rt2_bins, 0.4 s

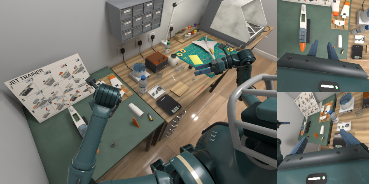R 429 -145 1109, 49 70 -53, 56 -71 -43, 110. L 428 368 1097, 48 5 -88, 11 -99 0, 31. Base. Camera 91 378 1582, 55 -28 -78, -42 -91 2

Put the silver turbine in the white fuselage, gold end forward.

0 128 128 128 128 128 128 0 121 58 122 129 124 118 183 128 128 128
